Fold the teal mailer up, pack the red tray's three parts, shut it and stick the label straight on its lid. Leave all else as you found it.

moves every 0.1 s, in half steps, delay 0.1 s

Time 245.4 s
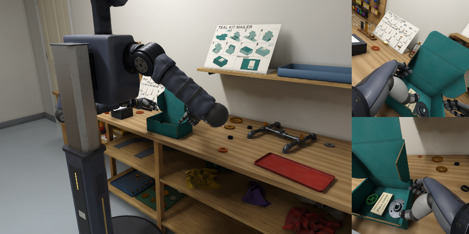C519 R513628592449574544568503573063t521508625i522586626m504584625r487586621l473588609e538578475 L470612613588546508510500400062t515491624i521415626m504415625r487414622l473412609e354605565

R518496489 L499480490508496514500
R531480485499496498500 L499466482515494523500
R537470485499490498500t496499500m500501500 L501456473520494528500
R535474492499486496500t499498500 L505452474523494529500e545514492
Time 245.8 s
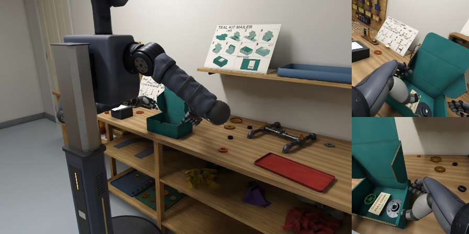C519 R517627590449575543567504574060t516510625i521585626m504584625r487586621l473588609e540575474 L470608612583554514512507401062t515491624i521415626m504414625r487414622l473412609e357606564

R530484502498480494500 L509454479525496528500e552512500
R525492510498476494500 L515458486526500526500e552512506
R524494512500476494500 L520460488528504525500e550508530
R522496513500476492500 L524460489528506525500e549504549
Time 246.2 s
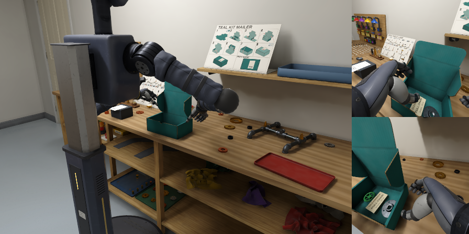C519 R523623590446577535556502583061t515509625i521585626m504585625r487586621l473588609e547564476 L471599607570566527511527404062t515491624i521415626m504414625r487414622l473412609e367609563

R522496513498476492500 L525460491528506525500e550502544
R522498513498476492500 L526462491530508525500
R522498511498476492500 L527462492529508523500
R522496511498474492500 L532464495529510521500
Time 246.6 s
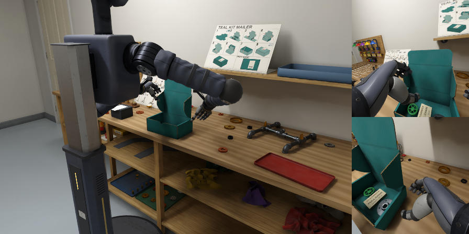C519 R528622592445580525541500591062t515509625i521585626m504585625r487586621l473588609e552557483 L476591606558572538500547412062t515491624i521415626m504414625r487414622l473412609e378610571

R522496511500474494500e503502526 L535468499529512521500
R522496513500474494500 L541474505530514519500
R522498513498476492500 L547478512529518515500
R520496513498476492500 L552480517528520513500e526484555
